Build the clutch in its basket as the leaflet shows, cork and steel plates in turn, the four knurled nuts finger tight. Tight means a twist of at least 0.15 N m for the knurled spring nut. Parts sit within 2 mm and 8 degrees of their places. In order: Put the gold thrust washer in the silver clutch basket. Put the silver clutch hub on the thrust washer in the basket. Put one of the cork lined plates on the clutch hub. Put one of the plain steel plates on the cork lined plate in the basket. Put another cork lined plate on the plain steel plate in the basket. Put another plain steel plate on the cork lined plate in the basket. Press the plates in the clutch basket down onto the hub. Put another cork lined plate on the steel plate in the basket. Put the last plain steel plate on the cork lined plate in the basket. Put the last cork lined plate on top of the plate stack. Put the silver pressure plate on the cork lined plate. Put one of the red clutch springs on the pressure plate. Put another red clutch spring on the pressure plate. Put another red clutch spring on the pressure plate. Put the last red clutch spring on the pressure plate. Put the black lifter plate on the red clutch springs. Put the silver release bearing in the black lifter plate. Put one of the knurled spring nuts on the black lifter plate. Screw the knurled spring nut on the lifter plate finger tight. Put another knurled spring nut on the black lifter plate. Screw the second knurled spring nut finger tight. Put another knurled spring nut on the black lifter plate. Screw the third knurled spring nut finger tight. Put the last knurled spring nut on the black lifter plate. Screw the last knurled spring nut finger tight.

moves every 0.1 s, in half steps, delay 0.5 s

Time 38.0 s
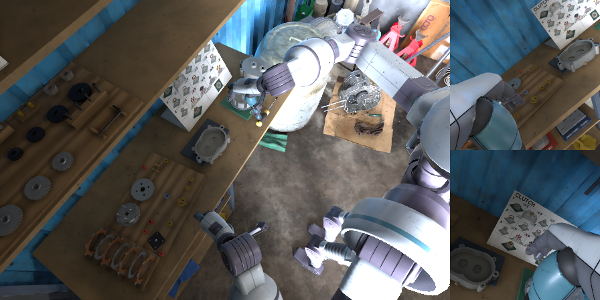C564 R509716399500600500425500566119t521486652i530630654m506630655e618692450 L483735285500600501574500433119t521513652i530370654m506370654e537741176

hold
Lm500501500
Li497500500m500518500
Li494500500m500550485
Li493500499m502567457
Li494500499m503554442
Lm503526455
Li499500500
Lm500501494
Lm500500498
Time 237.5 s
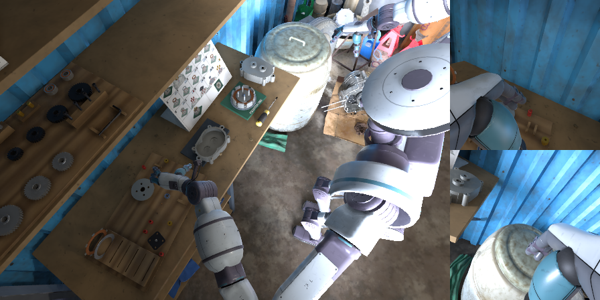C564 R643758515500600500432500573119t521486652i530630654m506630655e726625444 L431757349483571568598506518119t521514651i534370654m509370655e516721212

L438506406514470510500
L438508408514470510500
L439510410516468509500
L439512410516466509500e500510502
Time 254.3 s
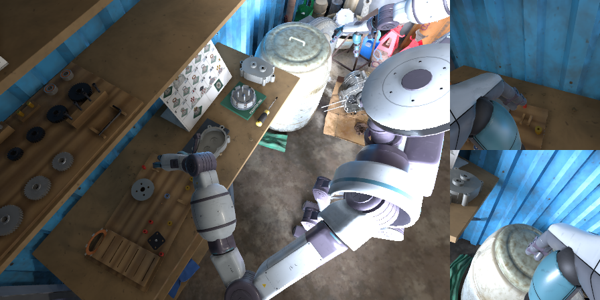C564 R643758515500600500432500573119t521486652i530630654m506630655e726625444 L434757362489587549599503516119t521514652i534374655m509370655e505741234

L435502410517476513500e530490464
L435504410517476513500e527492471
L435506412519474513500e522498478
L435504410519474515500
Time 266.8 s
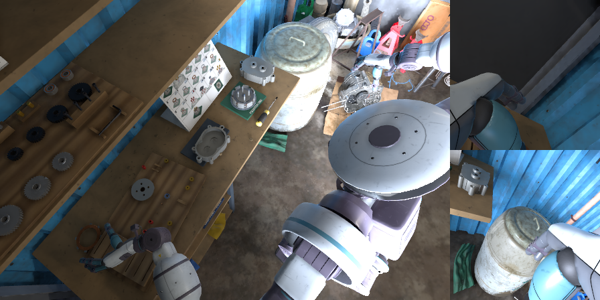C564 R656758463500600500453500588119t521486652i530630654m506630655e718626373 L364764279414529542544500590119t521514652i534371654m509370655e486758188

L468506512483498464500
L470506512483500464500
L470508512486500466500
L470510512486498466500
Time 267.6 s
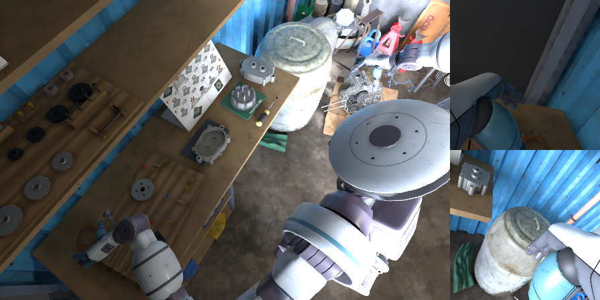C564 R656758463500600500453500588119t521486652i530630654m506630655e719626373 L354767282431565532542500591119t521514652i534371654m509370655e472756202

L470516512486500466500
L470516514486500466500
L472518511484498466500
L472518513484498468500
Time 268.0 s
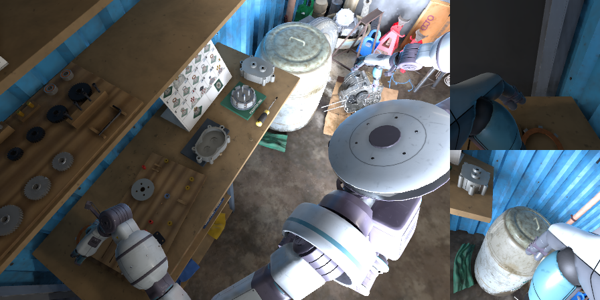C564 R656758463500600500453500588119t521486652i530630654m506630655e719626373 L348770285449583523541500591119t521514652i534371654m509370655e462752214

L472518513484498468500
L474518511484498470500
L479516508488498478500
L485512507491500485500
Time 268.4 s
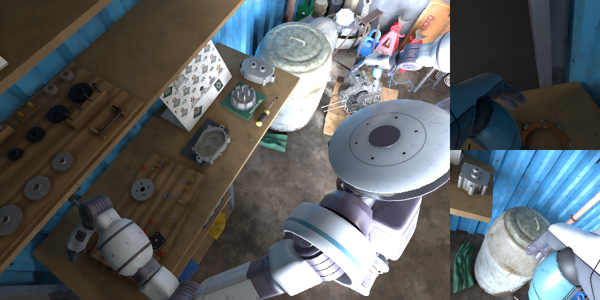C564 R656758463500600500453500588119t521486652i530630654m506630655e718626373 L343774286471595513540500592119t521514652i534371654m509370655e453748229

L492506501495500493500
hold
hold
hold
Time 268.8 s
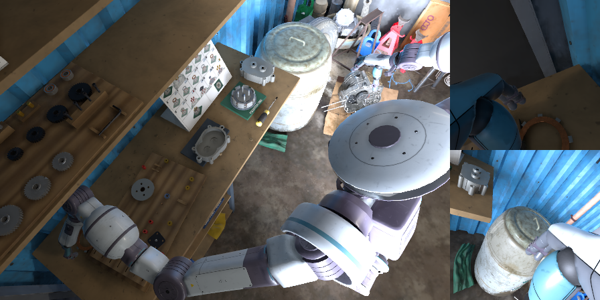C564 R656758463500600500453500588119t521486652i530630654m506630655e718626373 L338778289494600502539501592119t521514652i534371654m509370655e446742248

L502518500
L502536500500502500500
L504544499
L502538500
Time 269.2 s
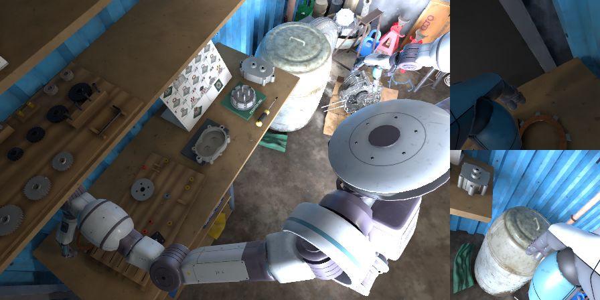C564 R656758463500600500453500588119t521486652i530630654m506630655e718626373 L336779289502600498538501592119t521514652i534371654m509370655e444739256

L502528500
L502518500
L502514500
L500516500
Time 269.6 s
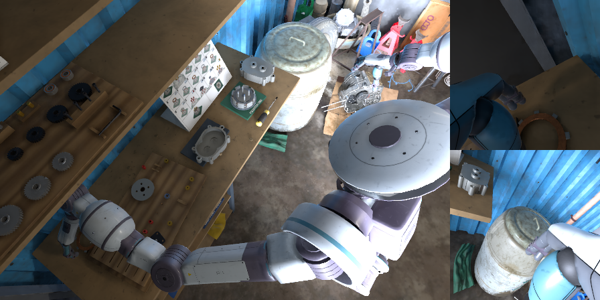C564 R657758463500600500453500588119t521486652i530630654m506630655e718626373 L336783289501600498539502592119t521514652i534371654m509370655e445741255

L500516500e501500496
L500516500
hold
hold
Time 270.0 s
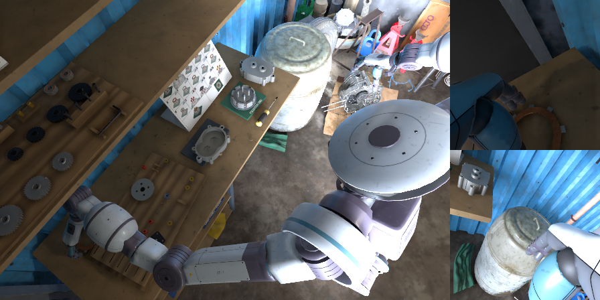C564 R656758463500600500453500588119t521486652i530630654m506630655e718625373 L337789289501600498539502592119t521514652i534371654m509370655e446743255

hold
L500506498
L500504498
Lm501500500
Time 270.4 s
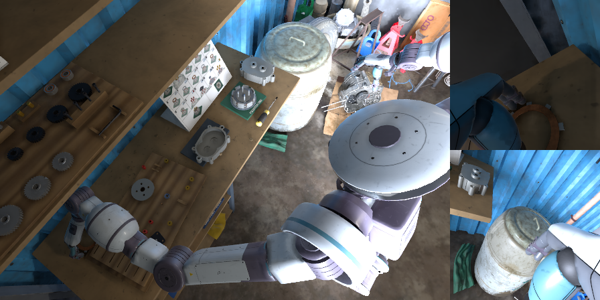C564 R656758463500600500453500588119t521486652i530630654m506630655e718625373 L337791289501600497539502592119t521514652i534371654m509370654e446743255

Lt500499500
hold
L498504500
Lt500493502i500503501m500502501
Lt500490502i500507501m500505501
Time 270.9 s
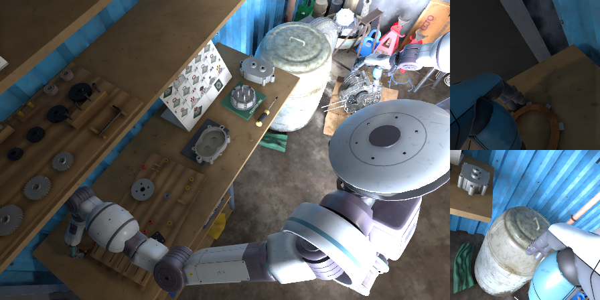C564 R657758463500600500453500588119t521486652i530630654m506630655e718626373 L337791289501600497539503592119t521514652i534371654m509370654e446744255

Lt500490501m500506500
Li500504500m500505500
Lt500494500i500504500m500505500
Lt500493501i500504500m500506501
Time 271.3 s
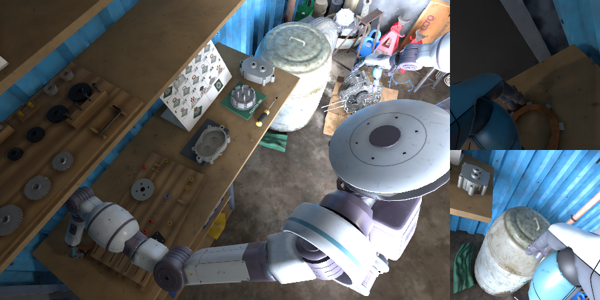C564 R657758463500600500453500588119t521486652i530630654m506630655e718625373 L337791289501600497539502592119t521514652i534371654m509370654e446744255

Lt500492501i500504500
Lt500497501i500499500m500505500
Lt500493501i500501500m500501500
Lt500489502i500504501m500503501
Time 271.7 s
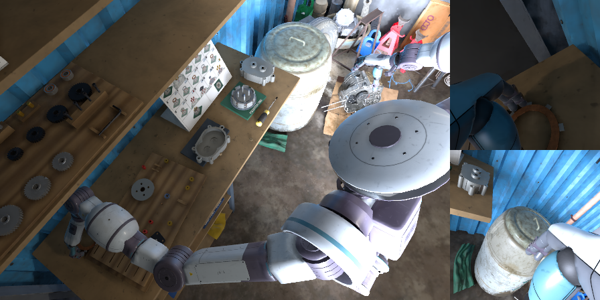C564 R657758463500600500453500588119t521486652i530630654m506630655e718625373 L337791289501600498539502592107t521505653i533379655m509374654e446743255

Lt501484502i500507501m500505501
hold
Lm500506500
hold
hold
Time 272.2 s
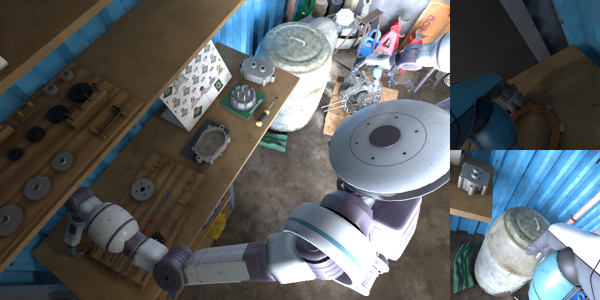C564 R657758463500600500453500588119t521486652i530630654m506630655e718626373 L337791289501600498539501592106t521504653i533380655m509376654e446743255

L500504500
L500500500
L498498500498500498500
L498496500497500496500
L498496502497500494500
L498496500496500491500
L498496500494500489500t500491500i500507501m499504500
L496496501494500487500t500491500i500504501
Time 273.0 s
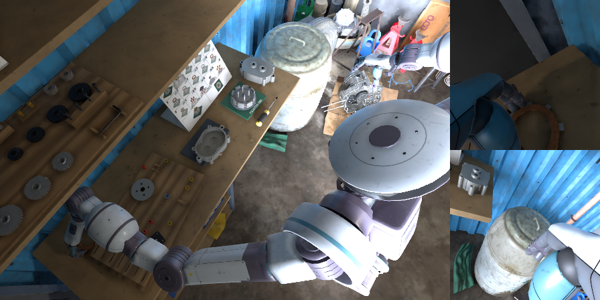C564 R657758463500600500453500588119t521486652i530630654m506630655e718625373 L337791289501600498539501592103t521502653i533380655m510377654e446743255

L496494501494500487500i500503500m499504500
L500492500494500487500t500492500i500503500m500505500
L502494500494500489500t500494499i500504499m500505500
L502494500497500492500t500495499i500505500m500505500
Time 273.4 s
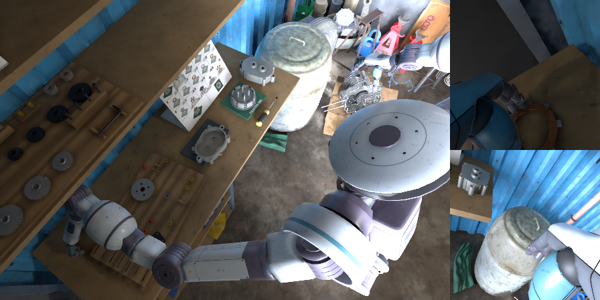C564 R657758463500600500453500588119t521486652i530630654m506630655e718625373 L337789289505600496540502592094t522495654i534383655m510379654e445741259

L504496499497500494500t500494499i500506500m500506500
L504498499t499504500i500498500m500501500
Lt499502500i500500499m500502500
Lt499499500i500501499m500505500
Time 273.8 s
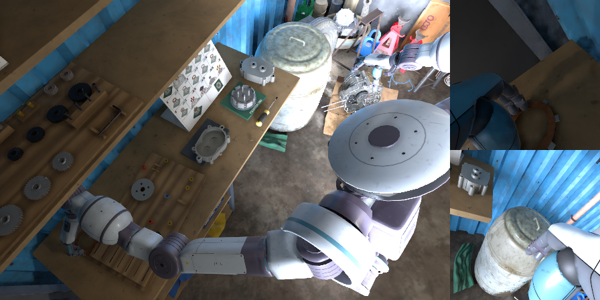C564 R656758463500600500453500588119t521486652i530630654m506630655e718625373 L336789289513599492540502592083t522488654i534387656m509383654e443736266

Lt500508500i500501500m500503500
L500496500503502504500t500512500i500496500m500498500
L502492500505504507500t500513500i500494500m500495500
L502486498508508511500
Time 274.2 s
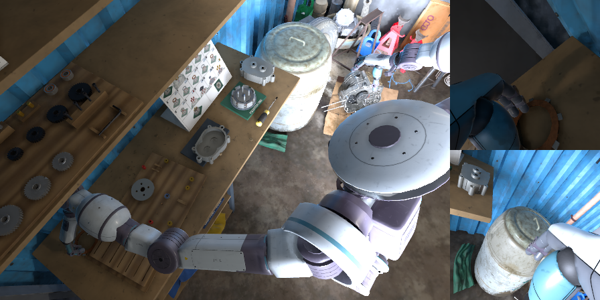C564 R656758463500600500453500588119t521486652i530630654m506630655e718625373 L337787289519598489540503592071t522482653i533393655m509389654e442734269

L504480497509512515500
L504476497511512516500m500499500
L504478497513512516500
L504480497511510514500
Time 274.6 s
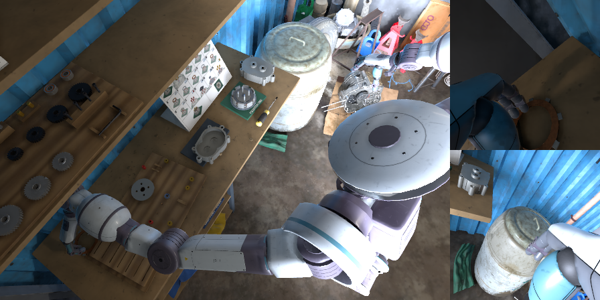C564 R656758463500600500453500588119t521486652i530630654m506630655e718625373 L337787289518598489540503591078t521490654i533391655m509391654e442735268

L502486498508508511500
hold
L500498500502502502500
hold
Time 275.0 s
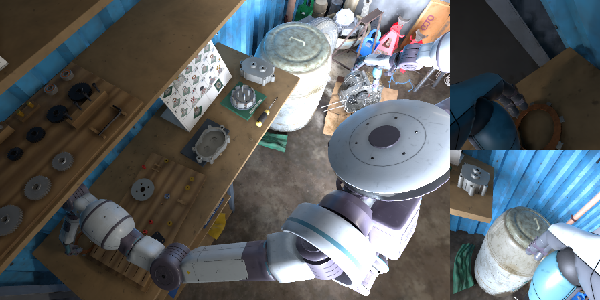C564 R656758463500600500453500588119t521486652i530630654m506630655e718625373 L338784289507600494547502588089t521497654i533387655m509387654e444740255

hold
hold
Lt500501500i499498500m500504499
Lt500506500i496493500m498525492
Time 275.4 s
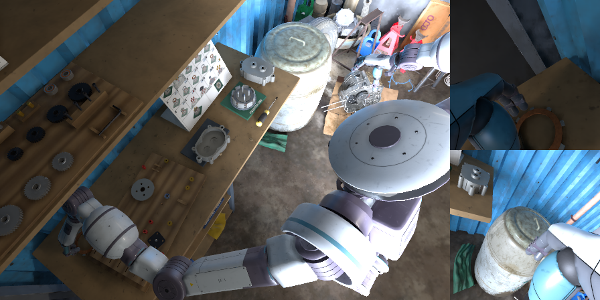C564 R656758463500600500453500588119t521486652i530630654m506630655e718625373 L338780289499600499552501586090t521497653i533387655m509387654e446742247

Lt500511500i492488500m498547472
Lt501514499i492488499m499550454
Lt500511498i492491498m501533453
hold
Lt500502499m501504487
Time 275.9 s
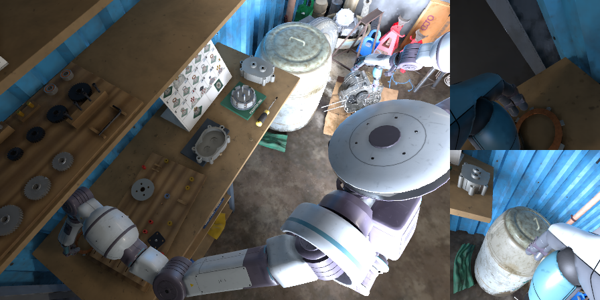C564 R656758463500600500453500588119t521486652i530630654m506630655e718625373 L338780289499600500552500585090t521497653i533387655m509388654e446743246

Lm501501493
Lt500499500i500501500m500500495
Lt500496501i500505501
L502502502t500493501i500507501
